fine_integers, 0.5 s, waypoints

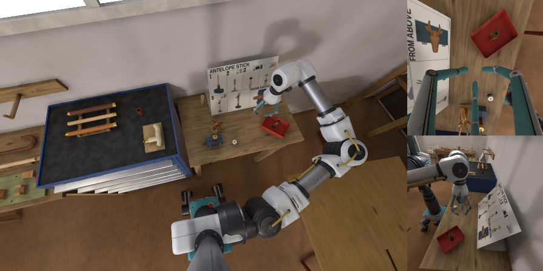R 552 -421 951, 2 -5 -100, -94 34 -3, 40, tips 0 -26 199, 23 13 199, -23 13 199. Base. Camera 184 -21 1712, 35 -6 -93, -18 -98 -1
55239,-42064,95122,18001,-25597,782,4000,0,-2643,19916,2286,1327,19911,-2290,1302,19945,0,0,0

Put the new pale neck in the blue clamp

60938,-22654,94446,13872,-28003,2529,4002,0,-2648,19913,2293,1332,19905,-2307,1289,19937,6,5,2
